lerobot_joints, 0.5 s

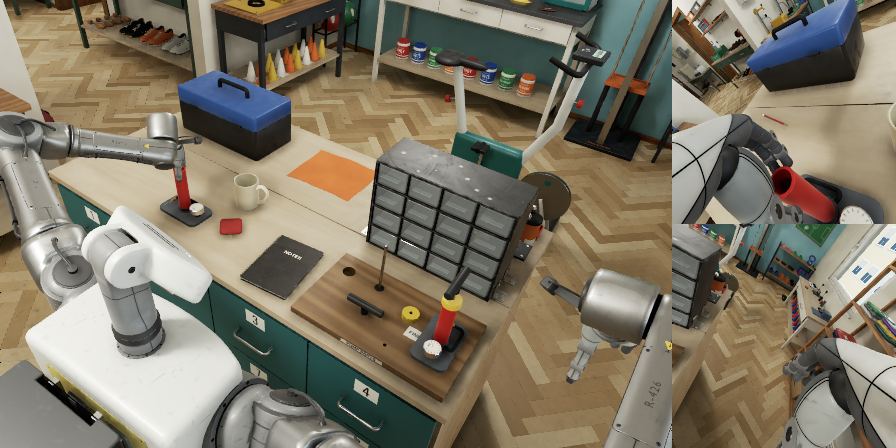R joints 51 125 -42 95 -72 66 -162, 463 -578 364, 0 0 -100, 93 -36 0, 104, tips 9 -10 133, 25 112 135, 7 113 135, -11 113 131. L joints 96 92 -111 106 63 -62 92, 633 574 155, 0 -1 -100, -68 -74 1, 44, tips 14 -20 134, 26 -81 135, 7 -80 135, -11 -43 71. Torso joints 708. Base. Camera -200 -466 1026, 67 39 -64, 54 -84 6
{"right_j1.pos": 50.5, "right_j2.pos": 124.8, "right_j3.pos": -41.6, "right_j4.pos": 94.6, "right_j5.pos": -71.5, "right_j6.pos": 65.6, "right_j7.pos": -161.7, "right_grip.pos": 100, "right_thumb_x.pos": 8.8, "right_thumb_y.pos": -10.0, "right_thumb_z.pos": 133.1, "right_index_x.pos": 24.9, "right_index_y.pos": 112.3, "right_index_z.pos": 134.9, "right_middle_x.pos": 6.5, "right_middle_y.pos": 112.7, "right_middle_z.pos": 135.3, "right_ring_x.pos": -11.4, "right_ring_y.pos": 113.1, "right_ring_z.pos": 131.3, "left_j1.pos": 96.1, "left_j2.pos": 92.4, "left_j3.pos": -110.7, "left_j4.pos": 106.4, "left_j5.pos": 62.6, "left_j6.pos": -61.6, "left_j7.pos": 91.9, "left_grip.pos": 43, "left_thumb_x.pos": 13.6, "left_thumb_y.pos": -20.3, "left_thumb_z.pos": 133.7, "left_index_x.pos": 25.8, "left_index_y.pos": -80.8, "left_index_z.pos": 135.5, "left_middle_x.pos": 6.6, "left_middle_y.pos": -80.4, "left_middle_z.pos": 135.5, "left_ring_x.pos": -10.7, "left_ring_y.pos": -43.1, "left_ring_z.pos": 71.1, "t1.pos": 708.0, "forward.pos": 0.0, "left.pos": 0.0, "turn_left.pos": 0.0}

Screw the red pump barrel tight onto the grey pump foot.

{"right_j1.pos": 50.6, "right_j2.pos": 124.9, "right_j3.pos": -41.7, "right_j4.pos": 94.6, "right_j5.pos": -71.3, "right_j6.pos": 65.5, "right_j7.pos": -161.8, "right_grip.pos": 100, "right_thumb_x.pos": 8.8, "right_thumb_y.pos": -9.9, "right_thumb_z.pos": 133.1, "right_index_x.pos": 24.9, "right_index_y.pos": 112.2, "right_index_z.pos": 134.9, "right_middle_x.pos": 6.5, "right_middle_y.pos": 112.7, "right_middle_z.pos": 135.4, "right_ring_x.pos": -11.4, "right_ring_y.pos": 113.0, "right_ring_z.pos": 131.4, "left_j1.pos": 98.4, "left_j2.pos": 75.2, "left_j3.pos": -111.2, "left_j4.pos": 89.0, "left_j5.pos": 84.3, "left_j6.pos": -94.5, "left_j7.pos": 136.9, "left_grip.pos": 42, "left_thumb_x.pos": 14.1, "left_thumb_y.pos": -20.4, "left_thumb_z.pos": 133.8, "left_index_x.pos": 25.8, "left_index_y.pos": -80.9, "left_index_z.pos": 135.5, "left_middle_x.pos": 6.6, "left_middle_y.pos": -80.3, "left_middle_z.pos": 135.5, "left_ring_x.pos": -10.7, "left_ring_y.pos": -43.0, "left_ring_z.pos": 71.1, "t1.pos": 707.7, "forward.pos": 0.0, "left.pos": 0.0, "turn_left.pos": 0.0}
